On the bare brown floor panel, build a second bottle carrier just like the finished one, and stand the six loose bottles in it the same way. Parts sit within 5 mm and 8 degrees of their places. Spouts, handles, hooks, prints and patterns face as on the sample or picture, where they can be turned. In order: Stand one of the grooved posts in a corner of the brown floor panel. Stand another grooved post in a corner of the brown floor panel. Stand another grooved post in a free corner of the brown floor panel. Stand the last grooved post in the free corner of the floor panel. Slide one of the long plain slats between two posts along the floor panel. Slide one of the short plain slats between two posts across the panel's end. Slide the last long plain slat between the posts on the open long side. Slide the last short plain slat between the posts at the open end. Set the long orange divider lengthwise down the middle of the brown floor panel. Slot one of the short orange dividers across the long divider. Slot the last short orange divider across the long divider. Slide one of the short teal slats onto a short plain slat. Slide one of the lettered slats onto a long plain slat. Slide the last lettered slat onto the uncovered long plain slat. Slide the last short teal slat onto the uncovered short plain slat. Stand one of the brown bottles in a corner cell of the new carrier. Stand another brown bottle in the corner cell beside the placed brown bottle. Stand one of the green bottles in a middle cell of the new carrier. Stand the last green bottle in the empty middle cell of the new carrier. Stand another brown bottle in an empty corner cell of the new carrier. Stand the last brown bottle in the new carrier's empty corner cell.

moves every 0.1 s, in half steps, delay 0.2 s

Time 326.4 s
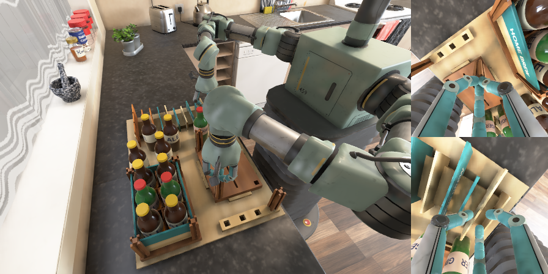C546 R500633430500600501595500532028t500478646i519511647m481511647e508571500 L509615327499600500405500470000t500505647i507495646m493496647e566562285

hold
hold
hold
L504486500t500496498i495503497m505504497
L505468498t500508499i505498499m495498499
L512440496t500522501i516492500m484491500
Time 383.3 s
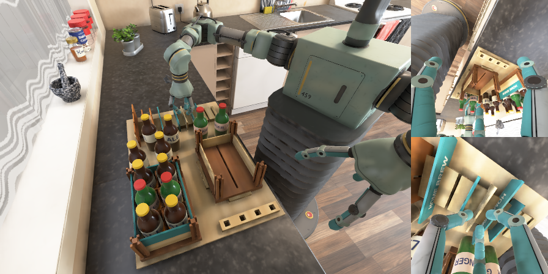C546 R475632422500600500595500532028t500478646i519511647m481511646e496572490 L566591306476594523474516405142t500582647i571459647m429460647e638565266

R506498528500506500500 L484498509499506502500 B500500511
R507498522 L489498506 B500500508
R505496515 L494498504500504500500 B500499506
R505496508500502500500 L497498503500502500500
R502498505
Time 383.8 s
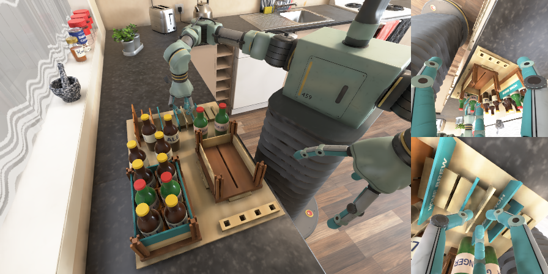C546 R475632423500600500595500532028t500478646i519511647m481511646e495573490 L566591307475594523474517405142t500582647i571459647m429460647e639564268

hold
hold
hold
hold
hold
hold
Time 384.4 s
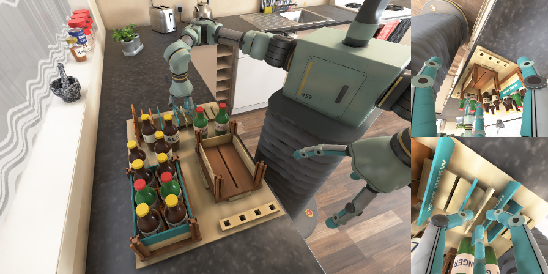C546 R475632423500600500595500532028t500478646i519511647m481511646e495573491 L565591307476594523474517405142t500582647i571459647m429460647e638564268

hold
hold
R504496500
hold
hold
hold
R503498499
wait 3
R503510499t500503501i496497500m503498501
R501524496t500504501
R501536496t500505500i495497500m504497500
R501538496t500506500i495497500m505497500
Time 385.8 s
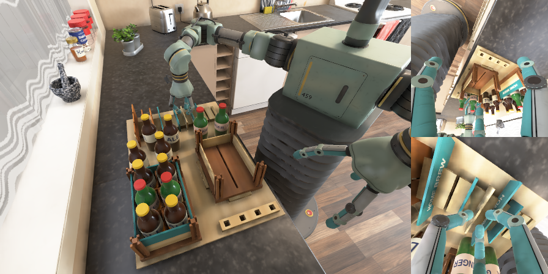C546 R475633423500600500595500532027t500478647i518511647m482511646e495573491 L565591307476594523474517405142t500582647i571459647m429460647e638564268

R503526499t500506500i495497500m505497500
Rt500506500i495497500m505497500
Rt500506500i495497500m505497500
R502498501t500501499i499499499m505497499
Rm506496499
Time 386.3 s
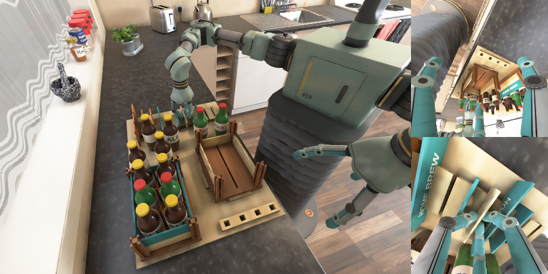C546 R475639422500600500595500532010t500487647i511507647m489507647e495575490 L565591307476594523474517405142t500582647i571459647m429460647e638564268

Rm506496499
Rt500508497i492495496m506495496
Rt500519490i479487486m519488484
Rt500528483i470482474m529482472
Rt500529480i470481472m531480469
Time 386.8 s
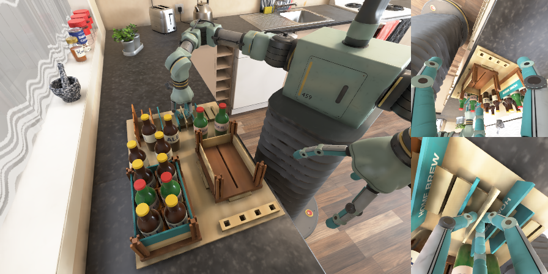C546 R475639422500600500595500532004t500487647i507505646m494505647e495575490 L565591307476594523474517405142t500582647i571459647m429460647e638564268

Ri470481471m530481470
hold
R504488501
R504476501
R502454501
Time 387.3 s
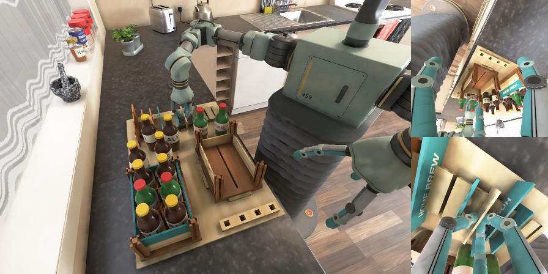C546 R475639422500600500595500532001t500489646i505505645m495505645e495575490 L565591307476594523474517405142t500582647i571459647m429460647e638564268

R503428499
R505400498500498500500
R506376496500496500500
R512364485500492500500
R520360469500484500500
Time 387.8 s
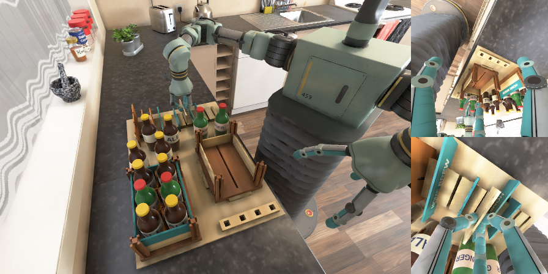C546 R475628422500600500595500532001t500490646i505505645m495505645e495573490 L565591307476594523474517405142t500582647i571459647m429460647e638564268

R532366450501476503500
R541374434501466503500e472426427
R547390422501460503500e474420417
R554410411501456503500e475426409
R558438407503452503500
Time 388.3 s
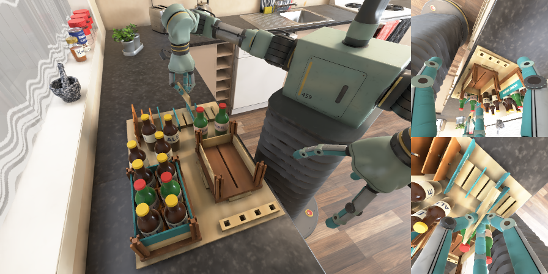C546 R479601414499600500589501545001t500490646i505505645m495505645e492563483 L565591307476594523474517405142t500582647i571459647m429460647e638564268

R561464404503450503500
R562484402502450501500
R562494402502450501500
R559498403499450502500
R559498403499450502500
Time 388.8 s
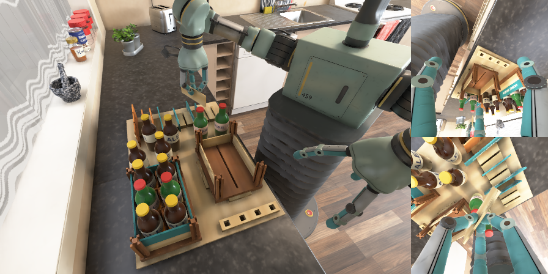C546 R491591395497600501569501572001t500490646i505505645m495505645e487550464 L565591307476594523474517405142t500582647i571459647m429460647e638564268

R559498403499450502500
R561498404501450503500
R559498403501450503500
R559498403501450503500
R559498403499450502500
